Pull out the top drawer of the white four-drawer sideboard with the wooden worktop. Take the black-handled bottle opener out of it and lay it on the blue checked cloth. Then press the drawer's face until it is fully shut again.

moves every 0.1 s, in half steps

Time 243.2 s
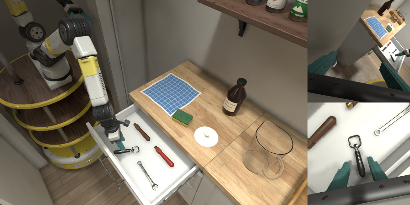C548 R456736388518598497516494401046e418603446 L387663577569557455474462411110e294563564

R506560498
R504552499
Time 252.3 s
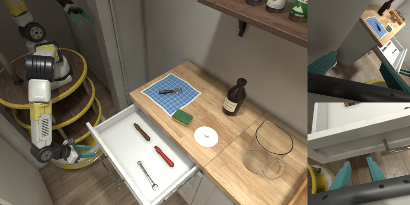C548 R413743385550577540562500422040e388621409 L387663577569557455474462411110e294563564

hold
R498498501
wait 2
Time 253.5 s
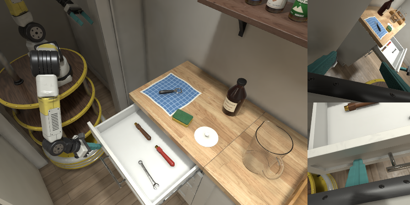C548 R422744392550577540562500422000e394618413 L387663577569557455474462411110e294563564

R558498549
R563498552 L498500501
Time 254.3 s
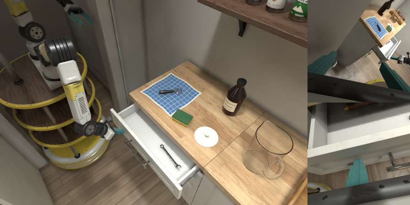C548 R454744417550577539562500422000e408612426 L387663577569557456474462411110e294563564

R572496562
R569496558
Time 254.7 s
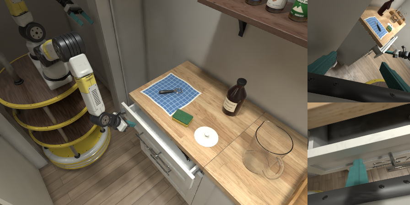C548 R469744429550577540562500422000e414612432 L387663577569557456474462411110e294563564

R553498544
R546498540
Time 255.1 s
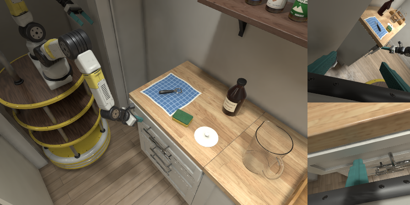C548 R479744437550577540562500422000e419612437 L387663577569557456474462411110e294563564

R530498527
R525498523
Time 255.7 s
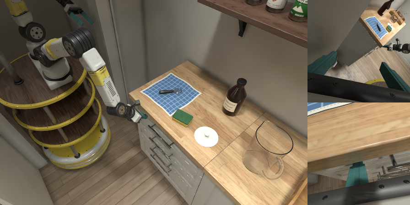C548 R485744442550577540562500422000e421613439 L387663577569557455474462411110e294563564

hold
hold
R490496492501498498540
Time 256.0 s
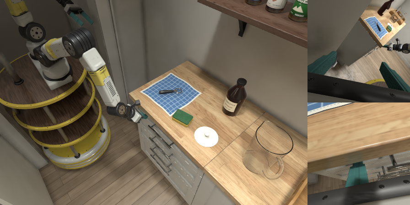C548 R485744442550577540562500422000e421613440 L387663577569557455474462411110e294563564

R472494478501498498540
R448486458500500500540
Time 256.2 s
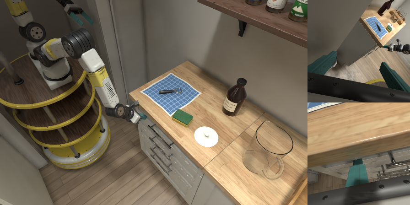C548 R483744441550577541563500422000e420613438 L387663577569557455474462411110e294563564

R435474449500502500540
R431462450500500500540
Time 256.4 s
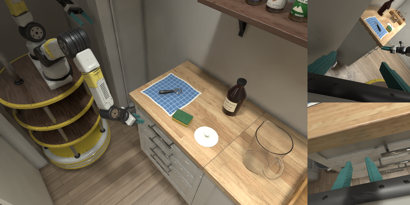C548 R475741435550577540563500422041e416610436 L387663577569557455474462411110e294563564

R438454452500500500540
R451454461500500500540
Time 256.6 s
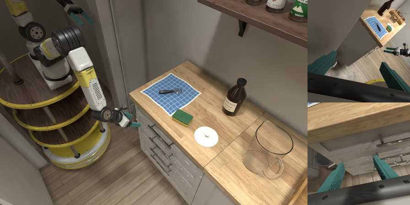C548 R468736429550577540563500422081e412606435 L387663577569557455474462411110e294563564

R462458473502500499529
R472468480
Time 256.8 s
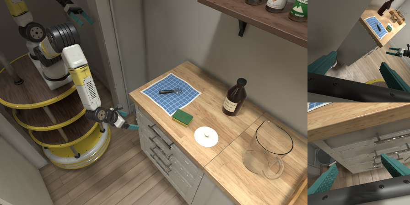C548 R465733426550577540562500422109e409603435 L387663577569557455474462411110e294563564

R482478488
R491488496
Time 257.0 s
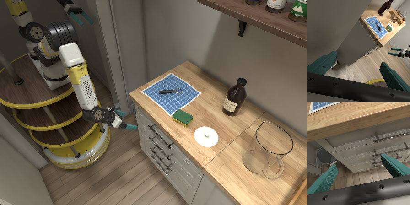C548 R463730424550576540562500422110e407601435 L387663577569557455474462411110e294563564

hold
hold
R498500499
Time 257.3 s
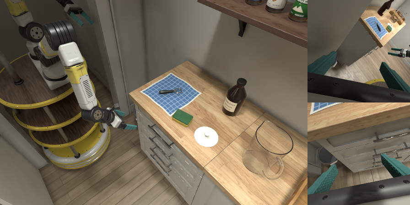C548 R462729424550576541562501422110e407601435 L387663577569557455474462411110e294563564

hold
hold
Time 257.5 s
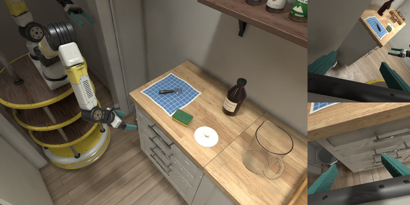C548 R462729424550576541563501422110e407601435 L387663577569557455474462411110e294563564

hold
hold
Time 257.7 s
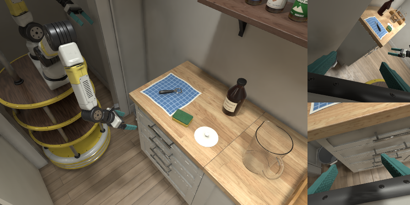C548 R462729424550576541563500422110e407601435 L387663577569557455474462411110e294563564

hold
hold
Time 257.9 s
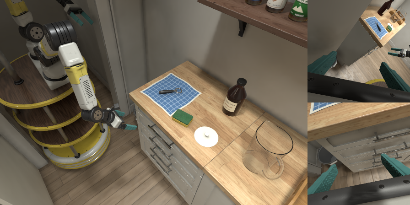C548 R462729424550576541563500422110e407601435 L387663577569557455474462411110e294563564

hold
hold
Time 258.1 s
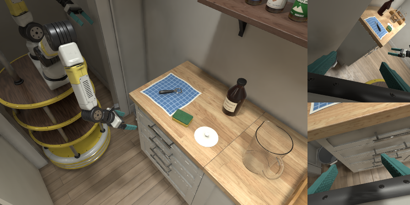C548 R462729424550576541563500422110e407601435 L387663577569557455474462411110e294563564

done
